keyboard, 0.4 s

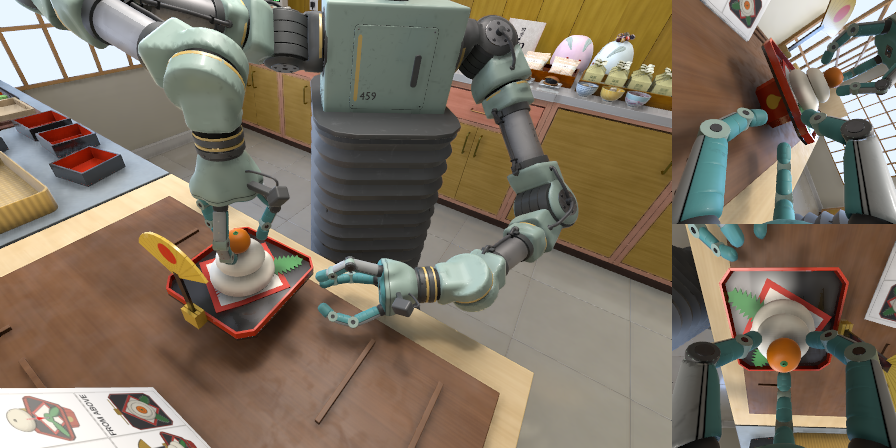R -135 349 383, 0 100 0, -88 0 -48, 58, tips 0 -37 146, 31 19 146, -32 19 146. L 6 440 365, -99 13 0, -13 -99 0, 45, tips 0 31 147, 26 -15 147, -26 -15 146. Base. Camera 515, 3 63 78, 100 -5 0

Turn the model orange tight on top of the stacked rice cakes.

R> a1 w1
